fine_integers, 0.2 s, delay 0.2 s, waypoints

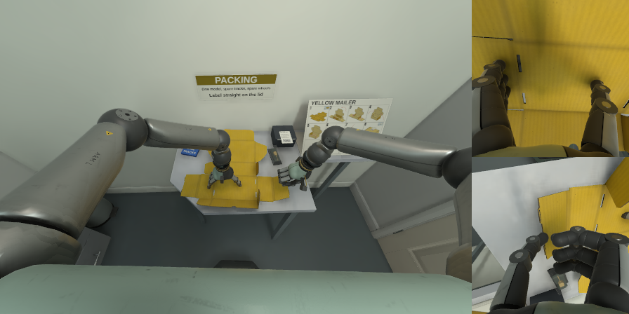R 509 -230 868, 1 24 -97, 3 97 24, 6, tips 0 -12 151, 23 11 108, 0 11 109, -23 11 108. L 528 64 817, 1 0 -100, -5 -100 0, 126, tips 0 75 145, 23 -74 147, 0 -74 147, -23 -75 146. Base. Head 1 53. Camera 125 -2 1564, 61 1 -80, 2 -100 0
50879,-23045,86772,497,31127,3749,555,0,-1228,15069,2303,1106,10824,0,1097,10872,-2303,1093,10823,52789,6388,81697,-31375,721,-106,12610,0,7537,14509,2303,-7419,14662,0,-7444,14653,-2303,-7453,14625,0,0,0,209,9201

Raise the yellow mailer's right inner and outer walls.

51221,-20237,88172,393,31143,4046,0,0,254,14303,2303,1102,10814,0,1150,10818,-2303,1102,10814,52382,6461,80301,-31476,709,30,11787,0,6561,14971,2303,-6517,14960,0,-6767,14873,-2303,-6253,15025,-31,-1,-1,206,9202
